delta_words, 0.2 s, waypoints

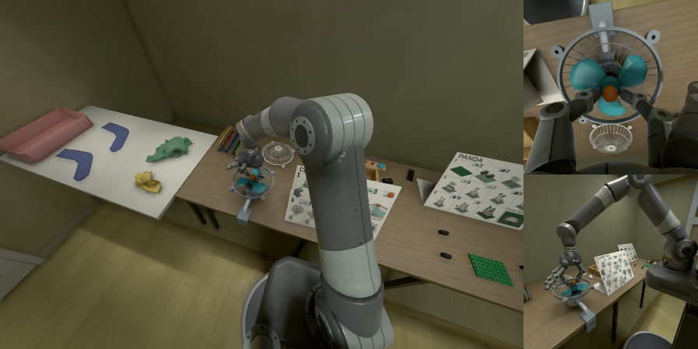R -46 684 519, -1 100 0, -87 -1 50, 33, tips 0 -30 175, 30 124 157, 0 27 178, -30 124 157. Base. Camera 850, 0 79 61, 100 0 0

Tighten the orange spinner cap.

R right 1 ccw 25 close 1t500500500i500500500m500500500r500501499 B500500500
